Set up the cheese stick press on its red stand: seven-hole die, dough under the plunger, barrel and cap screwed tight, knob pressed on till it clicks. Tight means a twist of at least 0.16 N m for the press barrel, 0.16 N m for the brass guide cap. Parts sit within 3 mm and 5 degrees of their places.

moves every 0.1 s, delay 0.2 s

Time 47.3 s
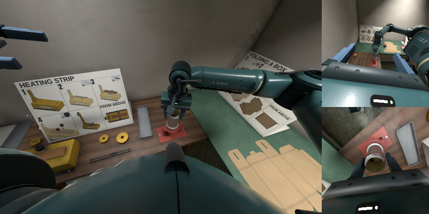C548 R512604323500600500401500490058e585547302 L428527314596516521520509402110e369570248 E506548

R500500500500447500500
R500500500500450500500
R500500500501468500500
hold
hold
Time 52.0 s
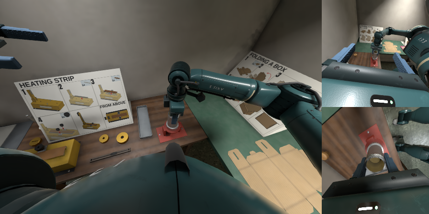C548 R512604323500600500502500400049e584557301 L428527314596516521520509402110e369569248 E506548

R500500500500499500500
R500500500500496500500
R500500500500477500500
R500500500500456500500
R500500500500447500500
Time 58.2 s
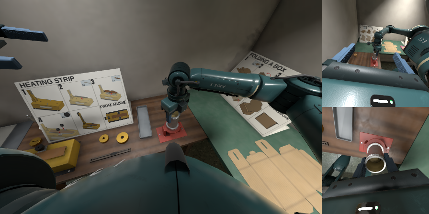C548 R512604323501600500588500548048e584552302 L428527314596516521520509402110e369570249 E506548

R499501502500549501500
R499501502500543501500
R500501502500536501500
R500501502500531501500
R500501502500527501500
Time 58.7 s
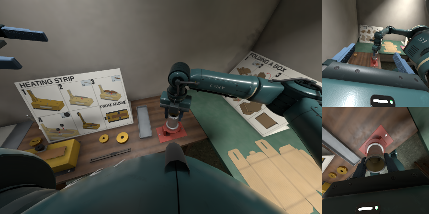C548 R512605323501600500592499462048e584554302 L428527314596516521520509402110e369570249 E506548

R500501502501523501500
R499501501500516501500
R499501501500508501500
hold
hold
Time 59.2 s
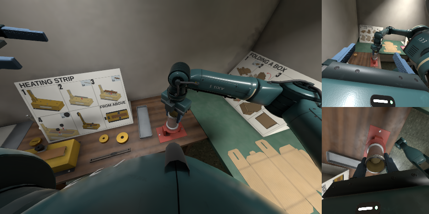C548 R512605323500600499571499430048e584555302 L428527314596516521520509402110e369570248 E506548

hold
L500501501499500500500
L501503502497500501500
L502505503493500501500e500499504
L504508504489500502500e501500508
L505510505486499503500e500498509
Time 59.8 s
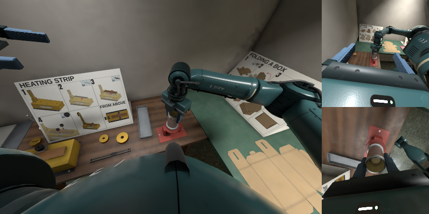C548 R512605323500600500571500430048e584555302 L429528315596518520520504402110e369569249 E506548

Re501497500 L505513507483498504500e500496510
L506515508480497505500e500495511
L506517508476496507500e500494513
L505520509474494508500e500493513
L504521510472492509500e500491514
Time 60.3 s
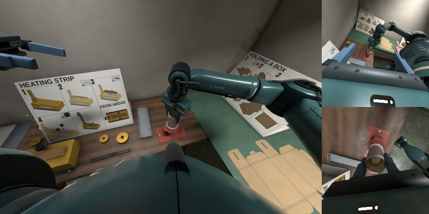C548 R512605323500600500571500429048e584554302 L432536318594532515524471407110e369567255 E506548

L502522510471490511500e500491514
L500523509470487512500e500489513
L497524509469484513500e499487510
L494524509470481514500e499486509
L490523508470478516500e499486509
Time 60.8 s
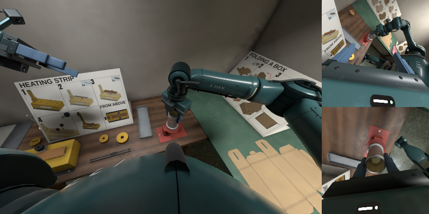C548 R512605323500600500571500429048e584554302 L433548323582557508551435443110e369561262 E506548

L486522507472475516500e499486507
L482521507474472516500
L479520506475470516500
L477518504477469516500e499485503
L475515503480469515500e499485502
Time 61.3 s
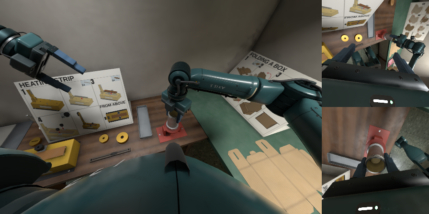C548 R512604323500600500571500429048e584554302 L425560327557582504581443512110e368553266 E506548

L474513502482469514500e499487501
L474512501484470514500e498489498
L474510499487471513500e499491499
L475508498489473512500e498493497
L477506498491475511500e498493497
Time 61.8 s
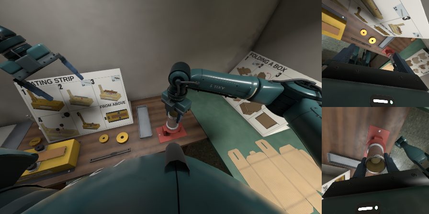C548 R512605323500600500571500429048e584554302 L412567328531595500567478571110e368547265 E506548

L481505498493479509500e498494498
L484504497495482508500e499496498
L487503498496485506500e499497498
L490502498497490504500
L494501499498494503500
